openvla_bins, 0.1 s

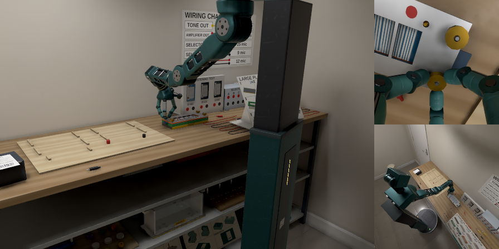R -116 -47 1669, -2 96 30, -89 12 -44, 22, tips 0 -19 152, 17 10 152, -16 9 152. Base. Camera 503, 2 -96 -29

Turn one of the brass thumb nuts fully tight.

128 129 127 128 90 117 42 128 127 128 129 128 128 127 129 128 128 128 128
